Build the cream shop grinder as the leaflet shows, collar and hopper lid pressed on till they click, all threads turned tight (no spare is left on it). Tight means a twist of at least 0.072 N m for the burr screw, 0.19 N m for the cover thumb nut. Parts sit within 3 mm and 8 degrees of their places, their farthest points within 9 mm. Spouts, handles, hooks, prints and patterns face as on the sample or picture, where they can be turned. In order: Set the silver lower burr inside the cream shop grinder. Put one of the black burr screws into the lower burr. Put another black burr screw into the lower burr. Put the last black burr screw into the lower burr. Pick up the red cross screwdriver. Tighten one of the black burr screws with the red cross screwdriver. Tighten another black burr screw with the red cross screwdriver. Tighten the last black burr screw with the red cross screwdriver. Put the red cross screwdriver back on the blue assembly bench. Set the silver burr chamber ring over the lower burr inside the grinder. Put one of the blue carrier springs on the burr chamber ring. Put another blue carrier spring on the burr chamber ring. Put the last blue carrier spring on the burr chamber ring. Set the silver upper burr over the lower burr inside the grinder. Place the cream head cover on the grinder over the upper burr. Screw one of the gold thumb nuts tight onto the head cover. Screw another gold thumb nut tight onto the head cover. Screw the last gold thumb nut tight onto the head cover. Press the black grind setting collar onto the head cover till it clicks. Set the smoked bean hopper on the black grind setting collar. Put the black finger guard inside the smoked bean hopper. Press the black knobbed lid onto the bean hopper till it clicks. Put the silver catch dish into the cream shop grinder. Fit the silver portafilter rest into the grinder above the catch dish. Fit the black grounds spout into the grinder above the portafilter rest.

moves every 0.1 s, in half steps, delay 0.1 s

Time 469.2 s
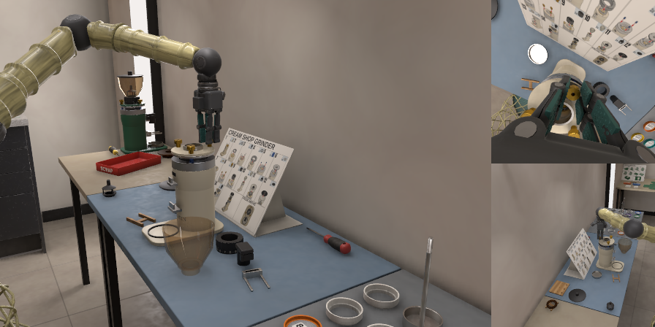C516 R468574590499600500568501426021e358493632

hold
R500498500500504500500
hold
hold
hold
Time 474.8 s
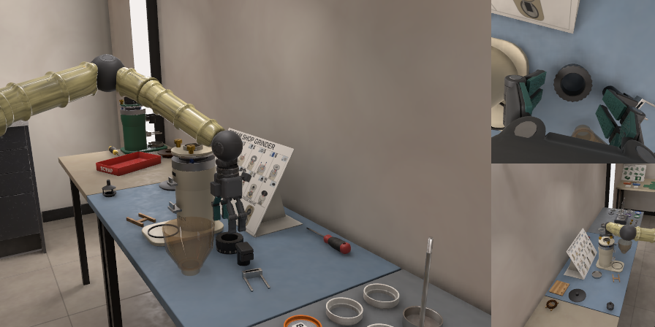C516 R484629546500600500545500411096e389524603

R500498500e512462481
Re522424461
Re526412451
Re524416446
Re526424442
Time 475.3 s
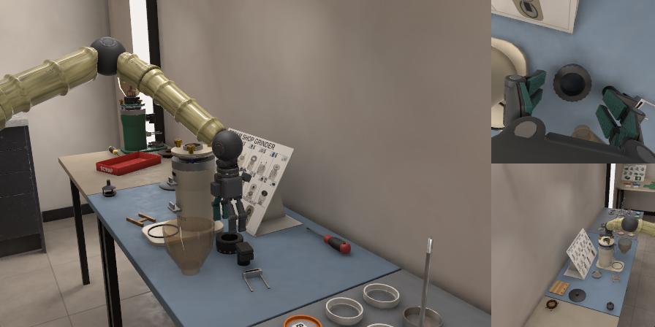C516 R484629546500600500545500411096e392511596

Re525428439
Re527434435
Re528440434
Re526446432
Re525450431
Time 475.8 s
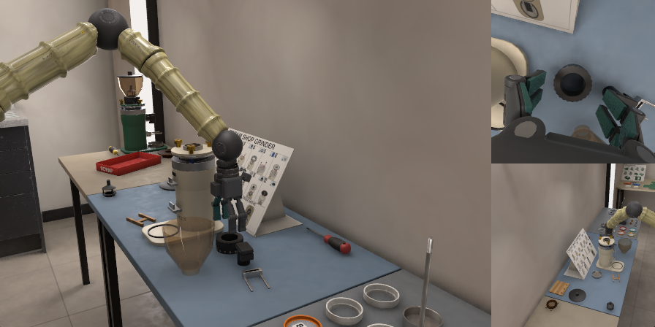C516 R484629546500600500545500411096e399492579

Re525458431
R500498500e525462431
Re524466432
Re522470434
Re521476435
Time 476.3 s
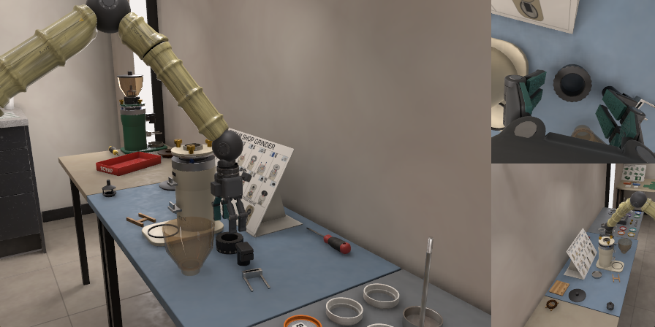C516 R484629546500600500545500411096e406480560

Re521480435
Re520482437
Re521486438
R499498501e516490447
hold
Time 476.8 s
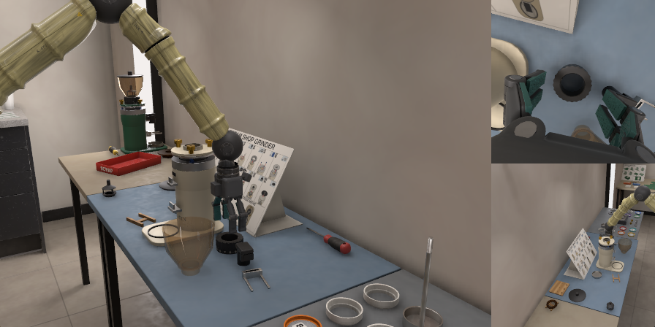C516 R484629546500600500545500411096e412475543

hold
hold
R499506501
R500516500e506512511
R499526501e508520521
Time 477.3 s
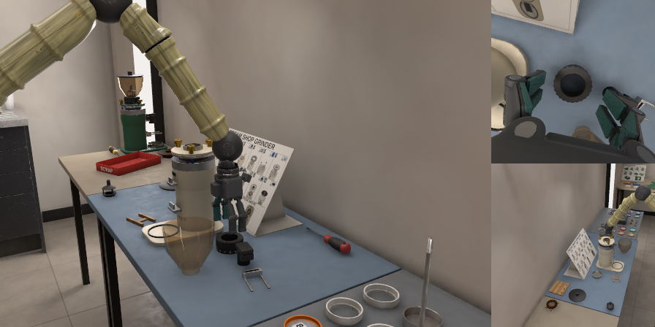C516 R484630546500600500545500411096e413475540

R497534503e512524516
R499536501500498500500e515526508
R500530500e513520501
R500520500e510514501
R499510501e506508500
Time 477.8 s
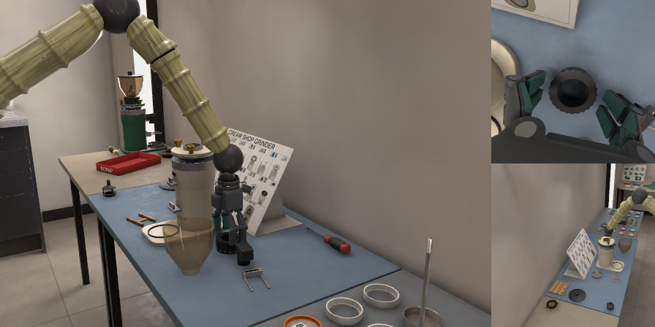C516 R484639547499600500545500411096e416481543

R497504500e501502499
Re501500499
hold
R500498500500500500460
R499498501500500500460
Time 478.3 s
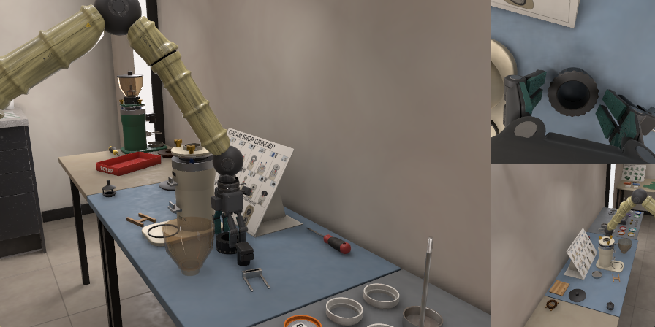C516 R484640547500600500545500411096e417482543

R497498500500500500460
R497500500500500500470
hold
R500500500
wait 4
R500496500
R500490500
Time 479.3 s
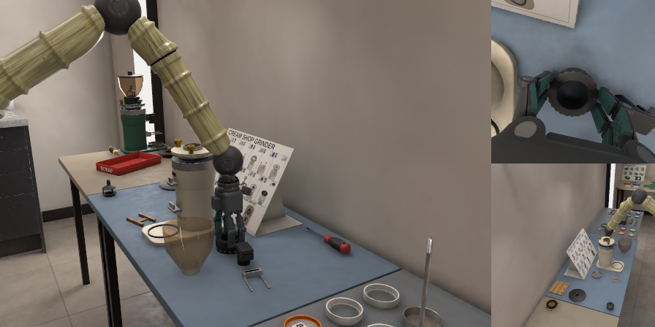C516 R484640547499600500545500411079e417482543

R499478501
R499468501
R499458501
R499458501
R499466501
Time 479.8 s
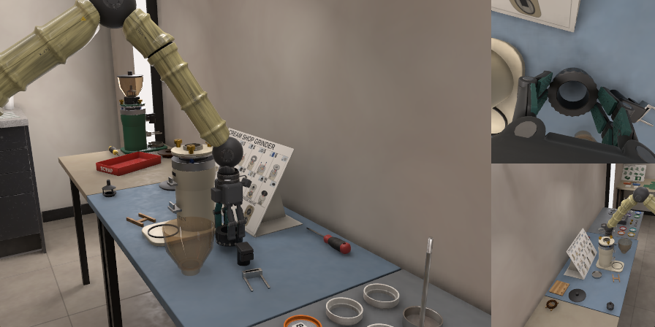C516 R484633547500600500545500411079e414478543

R499478499
R499490499
hold
hold
R497480503
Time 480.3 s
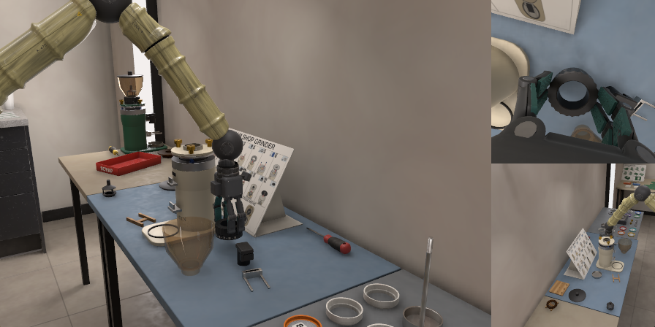C516 R484629547499600500545500411079e412474543

R495458506
R491428510
R488404513
R488390513e440438494
R488388513500498500500
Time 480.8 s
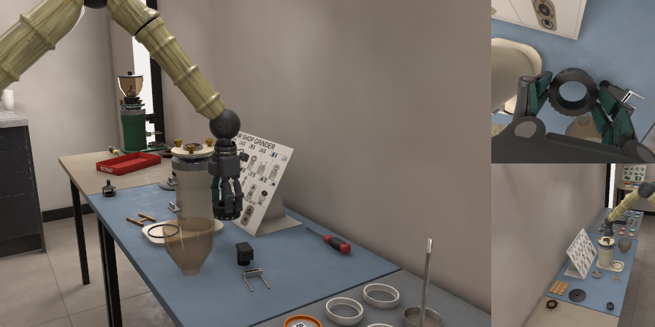C516 R482611549500600500546500411079e404465544

R489386512e434446507
R488388513e431456529
R488388516e432460524
R487388518e437460507
R484390518e433468520
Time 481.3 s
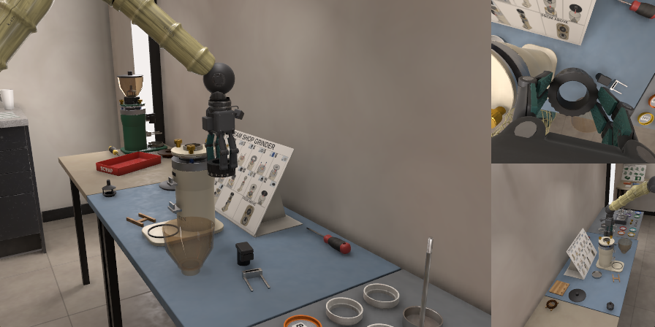C516 R479580553500600501546500411079e385451546

R477398528500498500500e430476539
R461424549499496501500e432482539
R448452563499494501500e435486538
R440486569e434504564
R440510572500496500500e442512566
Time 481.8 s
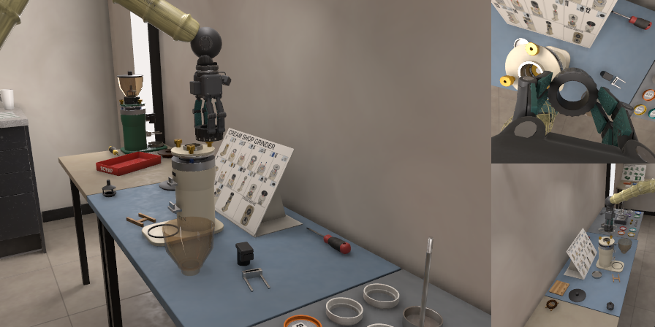C516 R471560563500600500549500413079e366444554

R453520560500496500500e461510543
R469516537
R486508512
R496502502
R499498501
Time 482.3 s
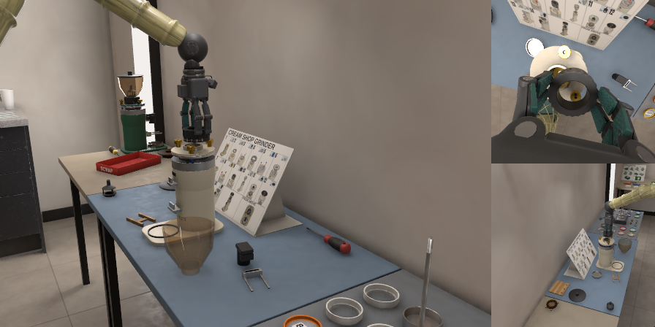C516 R460564576500600500551500414079e356446565

hold
hold
hold
R497500506
R494500513
R488502522
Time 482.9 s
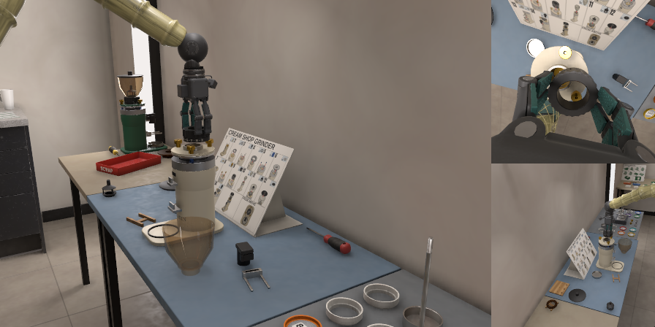C516 R460564576500600501551501414079e356446565

R486504528500498500500
R484510526
R488514522
R492514515
R496514507
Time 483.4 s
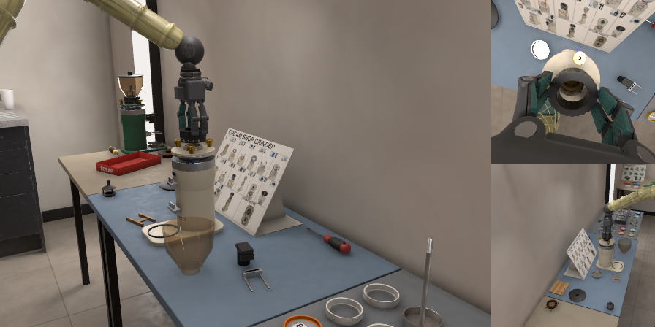C516 R456566583500600500551500414079e353448569

R499510501
R499504499
R499504499
R500508500
R500510500
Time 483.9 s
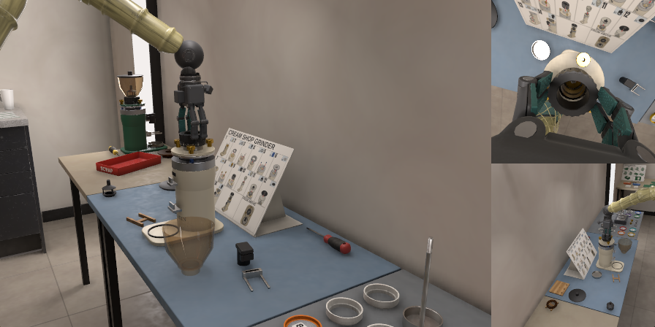C516 R456569583500600500551501414079e354448569

R500512500
R499508501
R499504501
hold
hold
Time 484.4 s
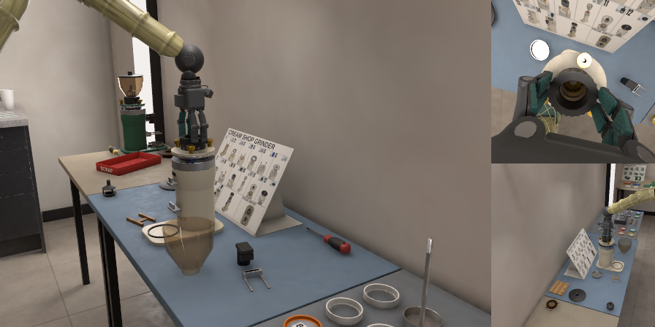C516 R456572583500600500551500414079e355449570

hold
R500500500
R500502500
R499506501
R499508501
R499512501
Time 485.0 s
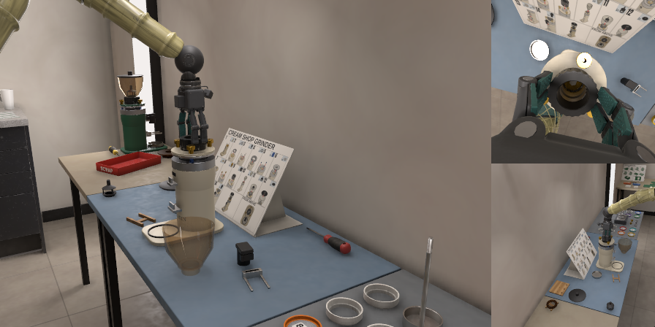C516 R456572583500600500551500414079e356449570

R499518501
R499522501
R499524501
R500526500
R500526500
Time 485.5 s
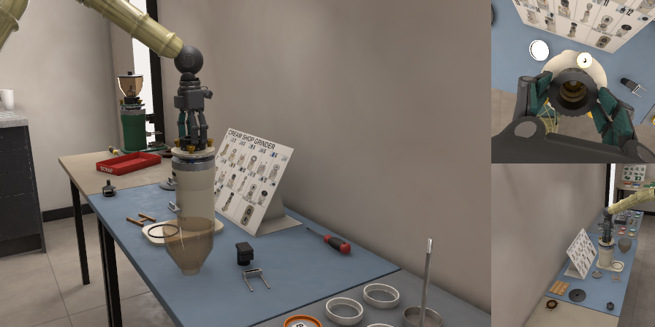C516 R456573583500600501551500414079e356450570

hold
R500524503
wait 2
R500522503
R500520503
R500516503
R500510503
R499504501
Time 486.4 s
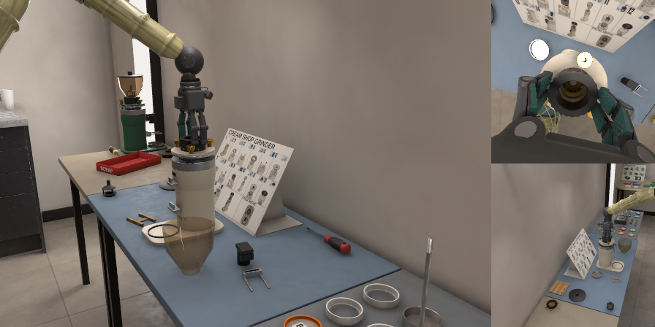C516 R456573583500600500551500414079e356450570

R499500501
R500498503
R500496503
hold
hold
R500496503500500500515
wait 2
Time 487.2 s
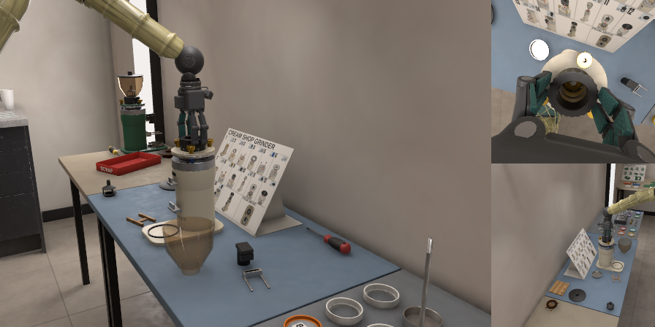C516 R456573584500600500551500414088e356450570

R499500499
hold
hold
hold
R500490500
R500478497
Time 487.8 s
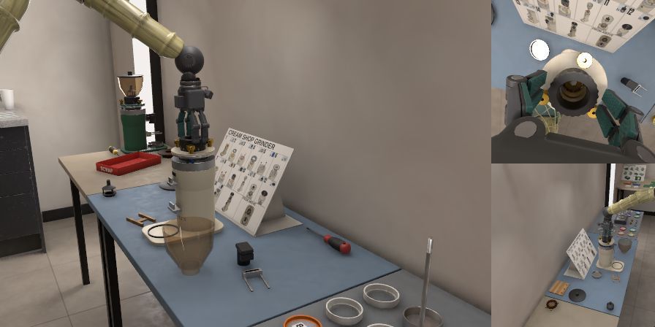C516 R456572583499600500551500414094e356450570

R501466484500502500500
R503460467500504500492
R504466439501504501500
R507478412501506501484
R509488398501508501500e516472444
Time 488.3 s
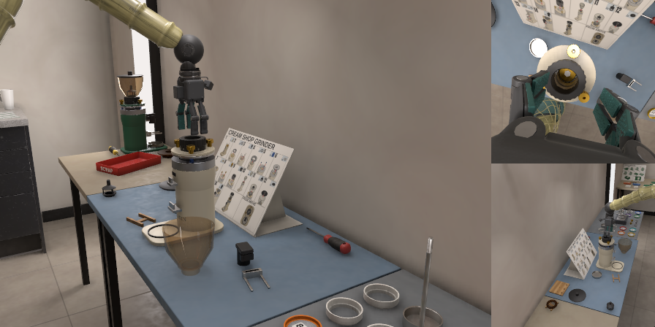C516 R457565578499600501550501413088e354446566

R509498398501508501490
R507516401501506501500
R507538406500506500493
R508556410500508500500
R509564416500508500493
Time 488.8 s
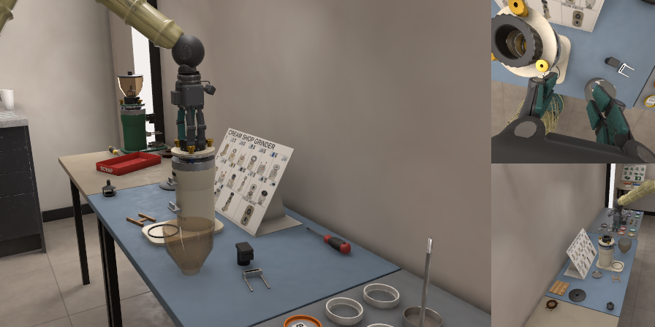C516 R459567548499600503543503410060e361440551

R509568416500506500500
R507568418501506501493
R507568418503506500500
R506568416501506499493e564516442
R505568418500506500500e564520442
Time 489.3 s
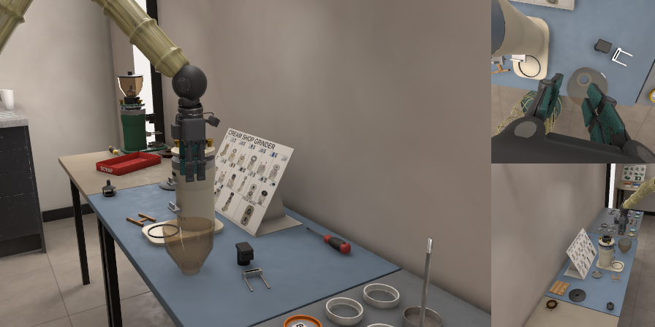C516 R462585525498600505537505407045e378444538

R506566419500506500494e562524443
R506566422500506500500e561528442
R506562427500506500495e555528442
R504544445500504500500
R501528463
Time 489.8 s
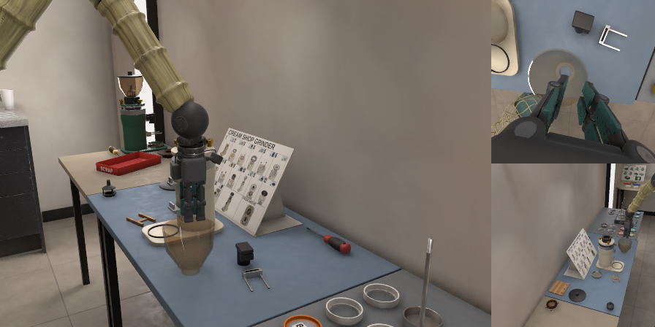C516 R464604503498600506532507405025e396450521

R499512486
hold
R499498501
hold
hold
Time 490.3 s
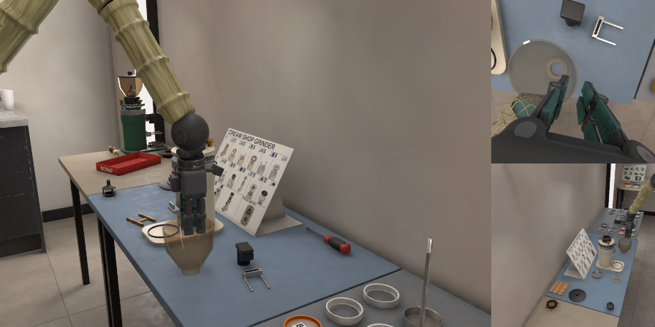C516 R464608498498600506531506405026e399453518

R500506500500502500500
R499512501
R499522501
R499528501
R500530500
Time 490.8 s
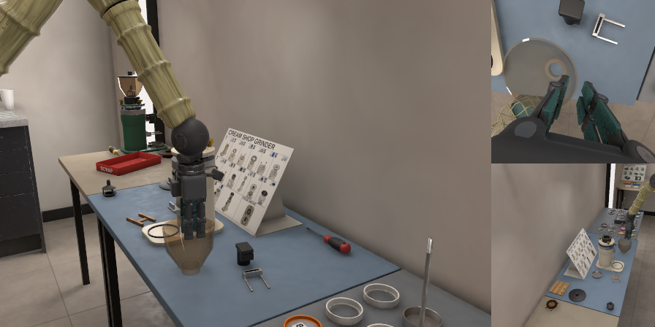C516 R464612498498600506530507405026e401454517

R500528500
R497520500
R497512500
R499504501
hold
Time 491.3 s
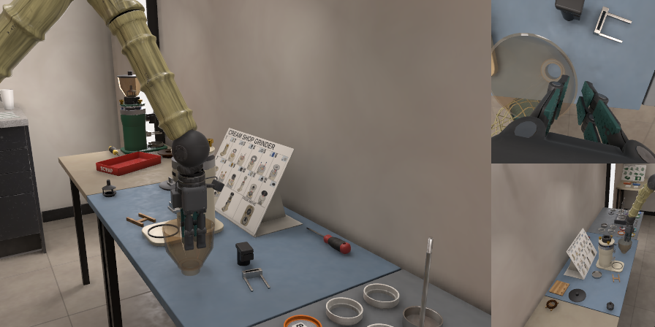C516 R464618498498600506530506405026e405458516

R500498500500500500474
hold
hold
hold
hold
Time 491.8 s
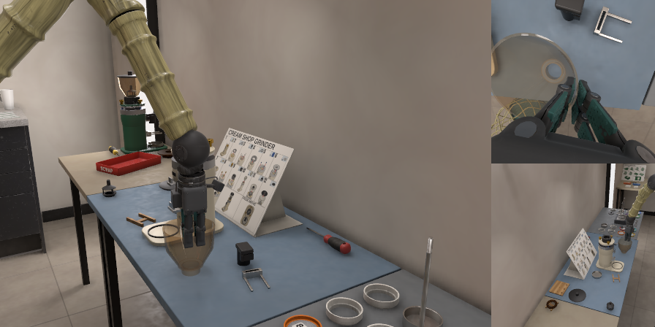C516 R464618498498600506530507405007e405458516

hold
hold
hold
R499496501
R499488501
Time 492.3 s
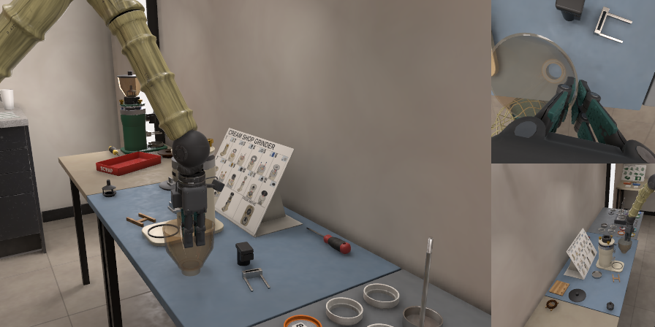C516 R464618498497600507530507405007e406458515

R499476501
R499466501
R499468499
R499476499
R500486500
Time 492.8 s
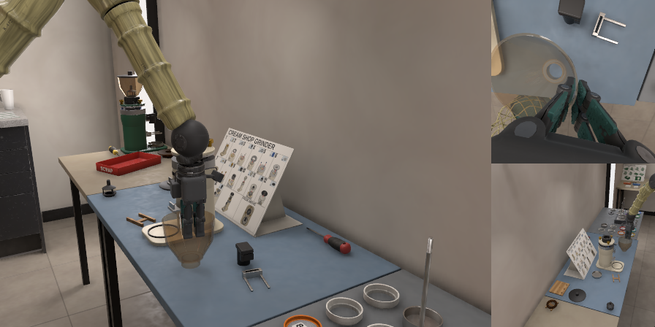C516 R464612498498600506530506405007e402455518

hold
hold
R499488507
R498472517500496500500e482484505
R500448530500494500500e467474516
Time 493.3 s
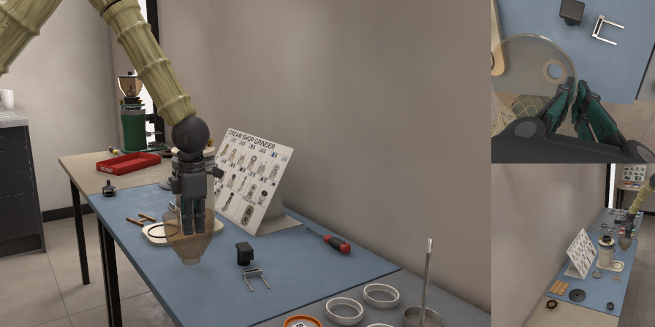C516 R464610498498600506530506405007e400454519

R500432538503492500500e455470529
R499422545501492501500e446468532
R501418547500492500500
R501418547500490500500
R501418547501490501500
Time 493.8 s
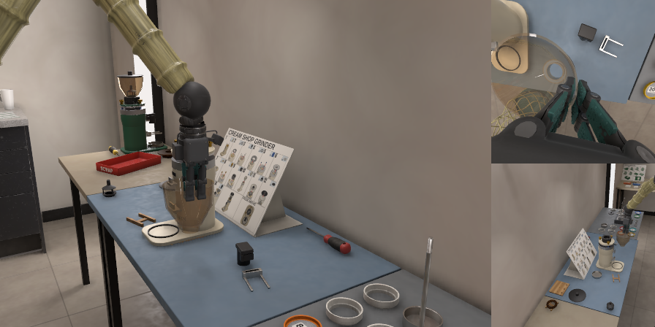C516 R465589510497600506538506408006e387445526

R502420548501490501500
R502420548501490501500
R501420547501492501500e453478514
R502418545501492501500e454478509
R502420545503490500500e457482512
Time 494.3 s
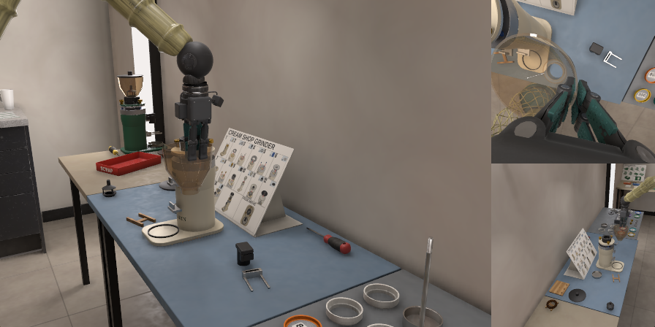C516 R465567523496600506546507412006e372439534

R501420547501490499500e458484511
R501420547500492500500e461486510
R502418548501492501500e467490510
R501424550501490501500e472492507
R503432554501488501500e475494507
